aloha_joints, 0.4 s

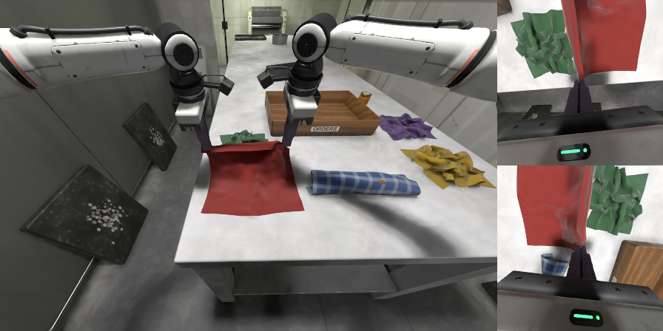R joints 107 24 -97 81 97 -87 -35, 559 -116 127, 17 0 -98, 98 1 17, 2. L joints 109 27 -102 84 99 -83 -34, 555 128 115, 18 0 -98, -98 0 -18, 2. Torso joints 398. Base. Head 0 45. Camera 151 0 430, 71 0 -71, 0 -100 0
[1.902, 0.464, -1.783, 1.461, 1.723, -1.447, -0.594, 0.02, 1.868, 0.428, -1.701, 1.407, 1.693, -1.513, -0.614, 0.01, 0.398, 0.000, 0.000, 0.000, -0.001, 0.783]

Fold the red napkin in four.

[1.874, 0.474, -1.791, 1.509, 1.702, -1.424, -0.554, 0.00, 1.843, 0.465, -1.710, 1.487, 1.669, -1.488, -0.563, 0.00, 0.398, 0.000, 0.000, 0.000, -0.003, 0.783]
